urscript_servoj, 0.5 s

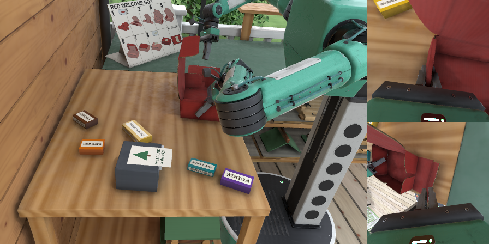R joints 106 83 -120 127 106 -54 15, 423 -300 103, 8 52 -85, 36 -81 -46, 6. L joints 76 31 -105 131 32 -88 103, 465 73 31, 56 -4 -82, -6 -100 1, 11. Torso joints 634. Base. Camera 571 1011 605, -5 -83 -55, -100 0 8
servoj([1.8417, 1.4573, -2.0896, 2.2252, 1.8421, -0.9348, 0.2580]) # right
rq_move(241) # right
servoj([1.3350, 0.5422, -1.8411, 2.2846, 0.5627, -1.5365, 1.8033]) # left
rq_move(229) # left
set_torso([0.634])
set_base([0.000, 0.000, 0.0000])

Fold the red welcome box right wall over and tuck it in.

servoj([1.7792, 1.5216, -2.1053, 2.1844, 1.9167, -0.8199, 0.3734]) # right
rq_move(248) # right
servoj([1.3147, 0.5328, -1.8662, 2.2789, 0.4978, -1.5568, 1.8248]) # left
rq_move(230) # left
set_base([0.000, 0.000, 0.0004])
